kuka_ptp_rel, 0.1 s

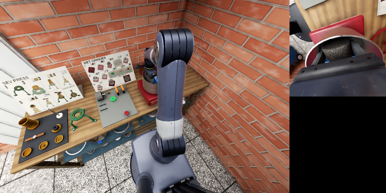R joints 9 36 81 0 63 -107, 532 -72 203, 0 1 -100, 99 14 0, 78. Torso joints 541. Base. Camera 11 131 757, 55 -18 -81, -31 -95 0

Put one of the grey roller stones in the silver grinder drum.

PTP_REL {A1 0.00, A2 0.17, A3 0.19, A4 0.00, A5 -0.36, A6 -0.01}
GRIP(68.4)
